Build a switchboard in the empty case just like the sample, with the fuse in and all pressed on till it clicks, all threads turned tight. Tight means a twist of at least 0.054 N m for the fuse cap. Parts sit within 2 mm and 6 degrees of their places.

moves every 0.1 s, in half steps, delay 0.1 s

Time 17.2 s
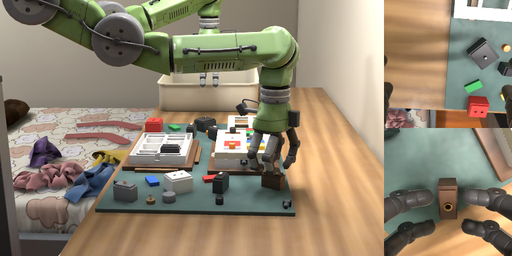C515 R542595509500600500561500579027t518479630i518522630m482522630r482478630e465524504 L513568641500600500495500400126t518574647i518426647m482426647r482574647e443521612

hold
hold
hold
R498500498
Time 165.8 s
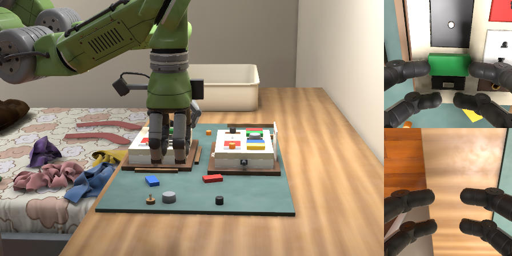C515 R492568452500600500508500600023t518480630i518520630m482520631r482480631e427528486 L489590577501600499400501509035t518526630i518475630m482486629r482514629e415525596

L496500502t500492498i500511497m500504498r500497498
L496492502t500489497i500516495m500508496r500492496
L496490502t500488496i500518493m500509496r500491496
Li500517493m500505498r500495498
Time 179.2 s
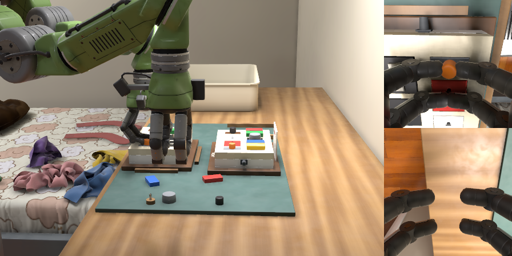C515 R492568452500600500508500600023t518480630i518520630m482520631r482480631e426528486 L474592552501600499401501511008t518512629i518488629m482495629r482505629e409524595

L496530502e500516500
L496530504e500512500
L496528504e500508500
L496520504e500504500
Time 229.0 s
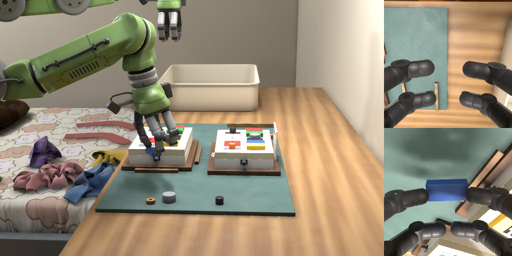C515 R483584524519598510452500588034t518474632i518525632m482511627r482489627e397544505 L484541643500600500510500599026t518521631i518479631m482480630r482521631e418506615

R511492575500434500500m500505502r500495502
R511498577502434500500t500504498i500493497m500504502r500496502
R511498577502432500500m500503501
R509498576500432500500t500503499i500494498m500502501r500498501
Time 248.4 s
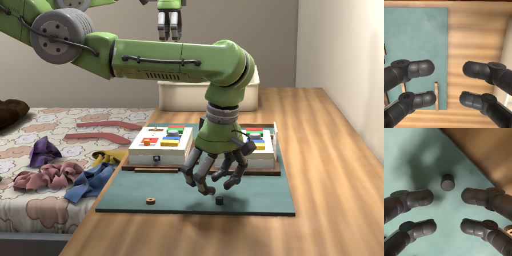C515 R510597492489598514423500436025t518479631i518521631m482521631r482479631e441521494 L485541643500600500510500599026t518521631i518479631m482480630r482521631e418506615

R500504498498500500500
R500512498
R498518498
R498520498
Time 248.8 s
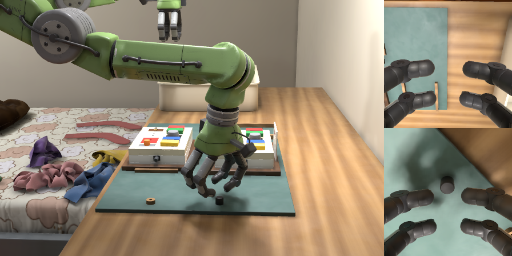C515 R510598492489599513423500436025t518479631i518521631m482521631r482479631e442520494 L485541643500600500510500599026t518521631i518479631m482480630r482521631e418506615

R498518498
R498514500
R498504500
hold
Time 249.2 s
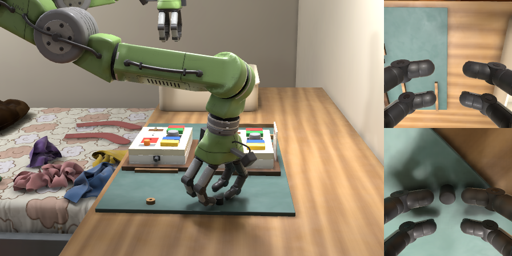C515 R510602492489599513423500436025t518479631i518521631m482521631r482479631e443520494 L485541643500600500510500599026t518521631i518479631m482480630r482521631e418506615

hold
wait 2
Rt500504500i500497500m500497500r500503500
Rt500506500i500495500m500495500r500505500
Ri500495500m500495500r500505500
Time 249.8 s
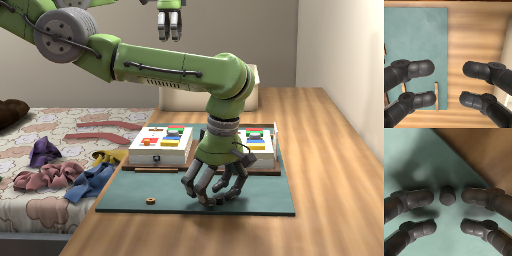C515 R510602492489599513423500436024t518480631i518520631m482520631r482480631e443520494 L485541643500600500510500599026t518521631i518479631m482480630r482521631e418506615

Rt500504500i500495500m500495500r500505500
Ri500495500m500495500r500505500
Rt500503500i500495500m500495500r500505500
Rt500498500i500500499m500495500r500506500
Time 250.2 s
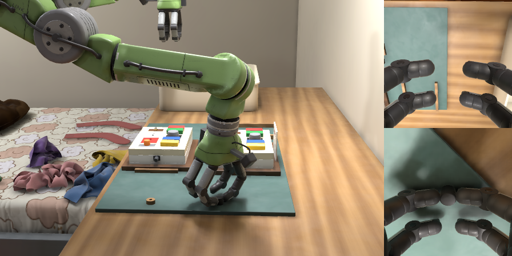C515 R510602492489599513423500436013t518486631i518515631m482514631r482486631e443520494 L485541643500600500510500599026t518521631i518479631m482480630r482521631e418506615

Ri500501499m500495500r500506499
Rm500495500r500506499
Rm500495500r500505500
Rt500503499i500498499m500498499r500501499
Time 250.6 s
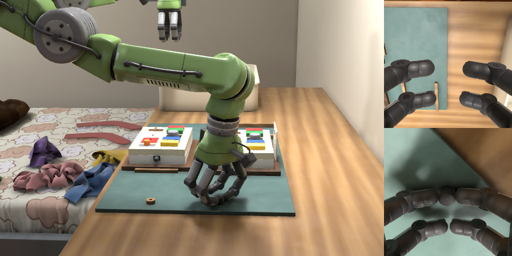C515 R510602492489599513423500436015t518484631i518515630m482508631r482493630e443520494 L485541643500600500510500599026t518521631i518479631m482480630r482521631e418506615

Rt500506497i500493497m500495496r500505496
Rt500506499i500495500m500497499r500502499
Rt500502499i500498499m500497499r500503499
Rt500504498i500495497m500493497r500506497
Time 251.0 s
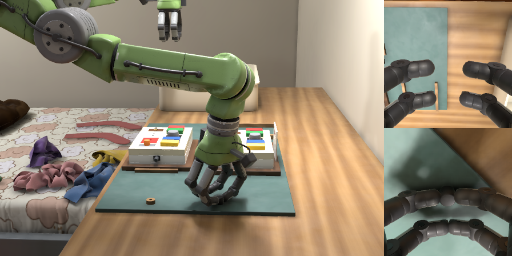C515 R510602492489599513423500436011t518487630i518514630m482507630r482494630e443520494 L485541643500600500510500599026t518521631i518479631m482480630r482521631e418506615

Rt501506496i500490494m500490494r500510494
Rm500490493r500510494
R496496500t500507497i500490495m500489494r500511494
R496490500
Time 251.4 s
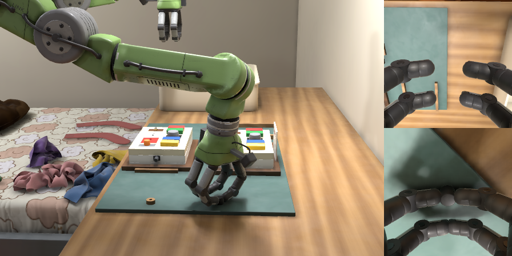C515 R510602492489599513423500436010t519487630i518513630m482506630r482495630e443520494 L485541643500600500510500599026t518521631i518479631m482480630r482521631e418506615

R498480500i500490495
R498466500
R496440502500496500500
R493416511500490500500
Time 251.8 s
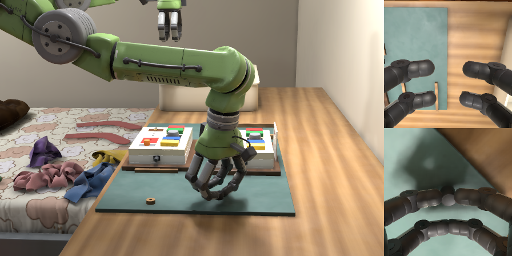C515 R510599492489599513423500436010t518488631i518514630m482506630r482495630e441521494 L485541643500600500510500599026t518521631i518479631m482480630r482521631e418506615

R480422540500472500500
R466446572500454502500
R458474595500440502500
R455490604500434502500
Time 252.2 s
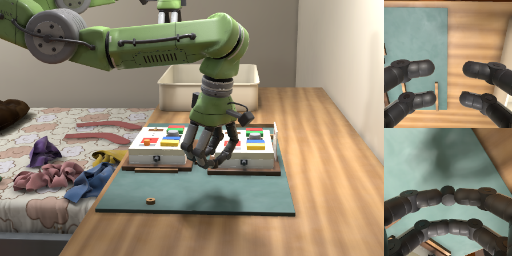C515 R506584499488599511436500423010t518488631i518514630m482506630r482495630e437521498 L485541643500600500510500599026t518521631i518479631m482480630r482521631e418506615

R453498604500432502500
R453498604500432502500
R453500602500432502500
R453500602500432502500
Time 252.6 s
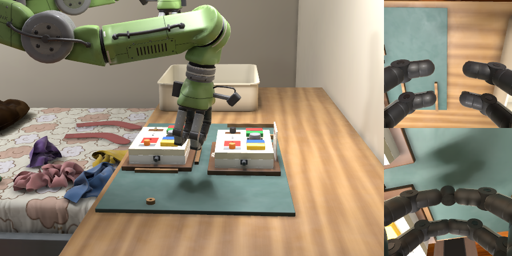C515 R497583521484599503479500402010t518488631i518514630m482506630r482495630e430522509 L485541643500600500510500599026t518521631i518479631m482480630r482521631e418506615

R455498602502434502500
R455498602502434502500
R453500602500434502500e483484548
R453500602500432500500
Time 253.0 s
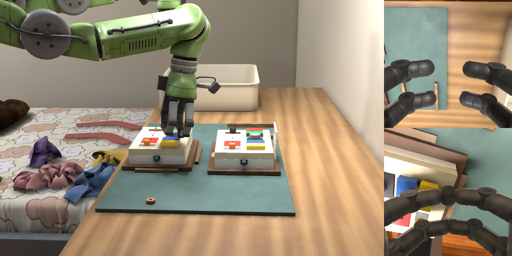C515 R488583542484599495528500404010t518488631i518514630m482506630r482495630e425522519 L485541643500600500510500599026t518521631i518479631m482480630r482521631e418506615

R455498602502434500500
R453500600502434500500
R456498594502440502500
R463500581502448500500
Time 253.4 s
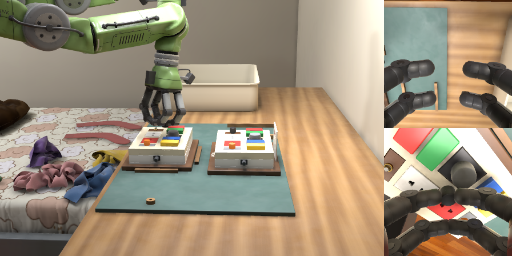C515 R478583564488598487570499429010t518488631i518514630m482506630r482495630e421519529 L485541643500600500510500599026t518521631i518479631m482480630r482521631e418506615

R476512551502466500500
R488522519502484500500
R496518500
hold
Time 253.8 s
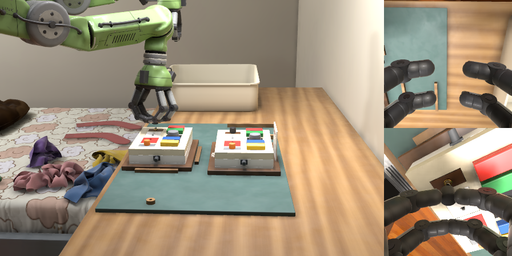C515 R473586576491598485586500450010t518488631i518514630m482506630r482495630e420518535 L485541644500600500510500599026t518521631i518479631m482480630r482521631e418506615

hold
hold
R498500502
R500502502500502500500
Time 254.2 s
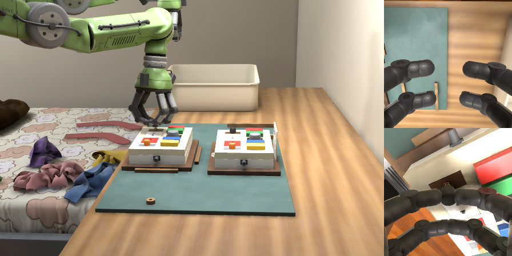C515 R473587575491599485586500450010t518488631i518514630m482506630r482495630e419519535 L485541643500600500510500599026t518521631i518479631m482480630r482521631e418506615

R500504500
R498506496
R495508494
R498506496
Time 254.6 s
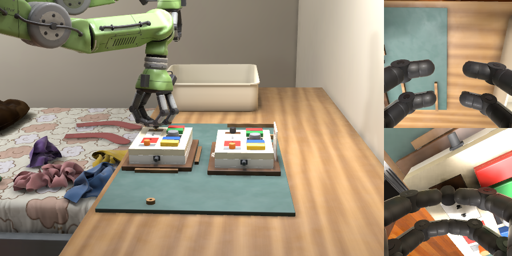C515 R474588576491599485586500449010t518488631i518514630m482506630r482495630e420519536 L485541643500600500510500599026t518521631i518479631m482480630r482521631e418506615

R498506498
R498506500
R498504498
hold
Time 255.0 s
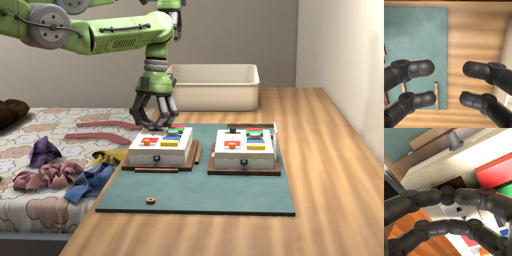C515 R474589576491599485586500449010t518487631i518513629m482506630r482495630e420519536 L485541643500600500510500599026t518521631i518479631m482480630r482521631e418506615

hold
R496502500498514500500
R494502501498534500500
R492502503500560502500
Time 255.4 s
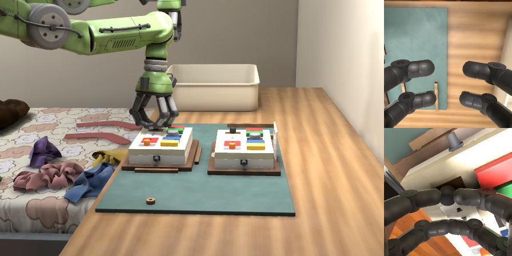C515 R474589576491599485584499446010t518487631i518513629m482506630r482495630e420520536 L485541643500600500510500599026t518521631i518479631m482480630r482521631e418506615

R491502507502584502500
R491502509500594500500
R491502511500598500500
R493502511500598502500
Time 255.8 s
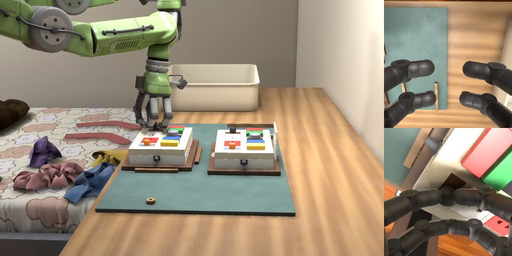C515 R472589578485599492545500411010t518487631i518513629m482506630r482495630e421521535 L485541643500600500510500599026t518521631i518479631m482480630r482521631e418506615

R495502513502598502500
R497502512502598500500
R499502512500598500500
R501502512500598502500
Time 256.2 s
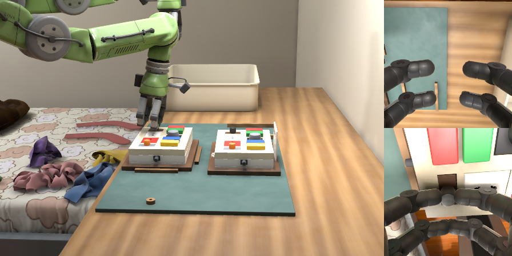C515 R472589581484599504477500403010t518487631i518514629m482506630r482495630e420526532 L485541643500600500510500599026t518521631i518479631m482480630r482521631e418506615

R503502512502596502500
R507502509502596500500
R509502507502598500500
R509502505502598500500
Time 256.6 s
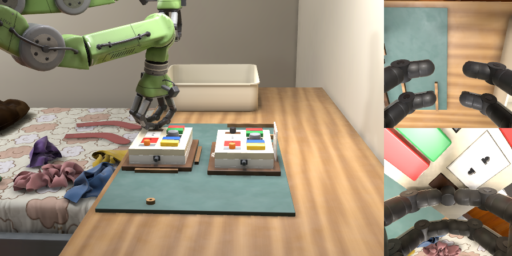C515 R473589583490599514420500440010t518487631i518514629m482506630r482495630e417530529 L485541643500600500510500599026t518521631i518479631m482480630r482521631e418506615

R511502505500598500500t500507495i500490496
R510502503500596500500
R512502499502598500500
R512502497502598500500
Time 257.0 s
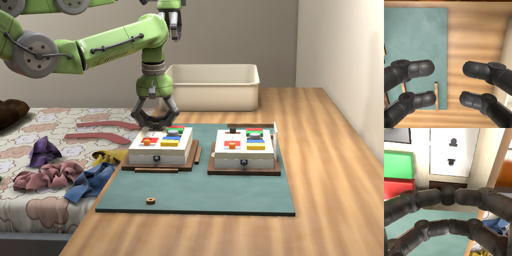C515 R476589584501599517400500506010t518487631i518514629m482506630r482495630e414534528 L485541643500600500510500599026t518521631i518479631m482480630r482521631e418506615

R509502495500596500500
R509502493500596500500
R509502491500598498500
R507502489500598498500
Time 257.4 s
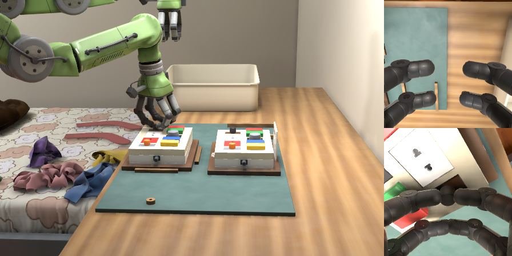C515 R479589583511599513427500568010t518487630i518513629m482506630r482495630e412535527 L485541643500600500510500599026t518521631i518479631m482480630r482521631e418506615

R505500487500598498500
R503500488500598498500
R500502486500598500500
R498502486502596500500
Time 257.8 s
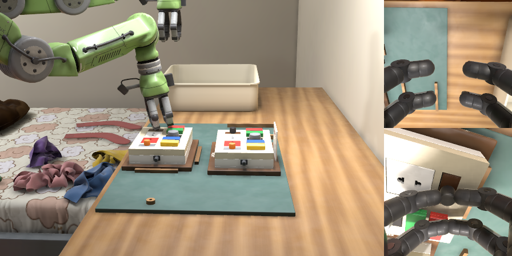C515 R480589580517598502488500599010t518487630i518513629m482506630r482495630e411536529 L484541643500600500510500599026t518521631i518479631m482480630r482521631e418506615

R496500486500596498500i500491497
R494500487500598498500
R492500487500598500500
R491502489500598500500
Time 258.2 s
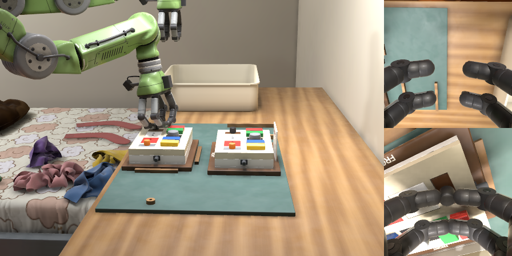C515 R480589578515598491554500584010t518487631i518513629m482506630r482495630e413534532 L484541643500600500510500599026t518521631i518479631m482480630r482521631e418506615

R489502489500594500500
R489500491500574500500
R491500495498550500500
R496502496498526500500
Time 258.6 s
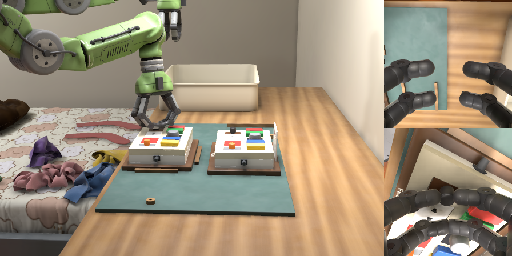C515 R478589576507599484593499536010t518487631i518513629m482506630r482495630e416533534 L485541643500600500510500599026t518521631i518479631m482480630r482521631e418506615

hold
R498502496500502500500
hold
Rt500506497i500494498m500492496r500508496
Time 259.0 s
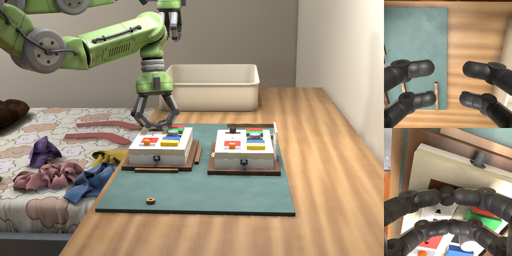C515 R477589576505598483597499525010t518487631i518513629m482506630r482495630e416532535 L484541643500600500510500599026t518521631i518479631m482480630r482521631e418506615

Rt500502499i500498500m500497499r500503499
Rt500499500i500501500m500501500r500499500
Rt500499500
Rt500498499i500503500m500502499r500498499
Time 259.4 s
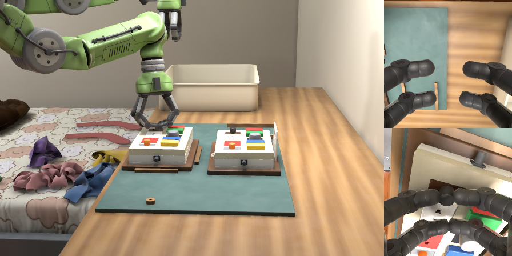C515 R477589576505598483597499524012t518485631i518513629m482507631r482493631e416532535 L485541643500600500510500599026t518521631i518479631m482480630r482521631e418506615

Rt500498499i500503500m500502499r500498499
R498498498t500495500i500506501m500507500r500493500
Rt500494500i500510501m500511500r500489500
Rt500497500i500510501m500510500
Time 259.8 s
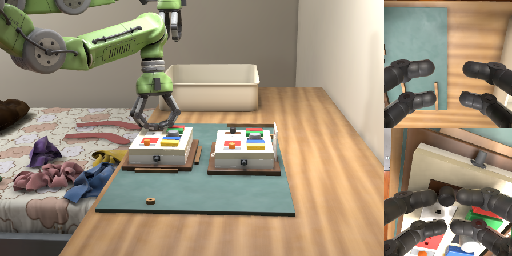C515 R477590575505598483597500524020t518481630i518517629m482511631r482489630e416532535 L485541643500600500510500599026t518521631i518479631m482480630r482521631e418506615

Rt501500500i500507501r500493500
Ri500505501
hold
R500500498500498500500
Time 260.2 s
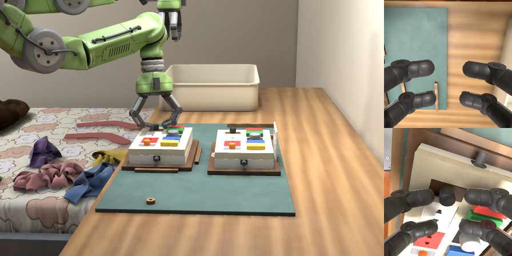C515 R477590576505598483597499525028t519480630i518524630m482519631r482481630e416532535 L485541643500600500510500599026t518521631i518479631m482480630r482521631e418506615

R502498498500486500500i500502502
R504496496500468502500
R508496499500440502500
R511496505500416500500i500498500
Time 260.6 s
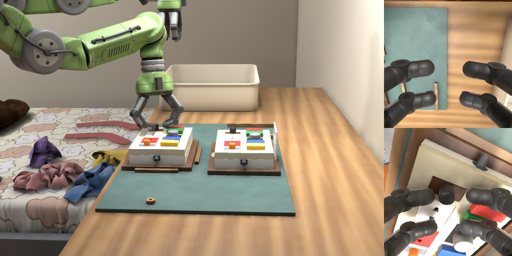C515 R478589575507598484592500540029t519480630i518526631m482519631r482480630e416532534 L485541643500600500510500599026t518521631i518479631m482480630r482521631e418506615

R509498507500404498500i500496499
R507498509500404500500i500494499
R505498511500404500500
R503498512500402500500
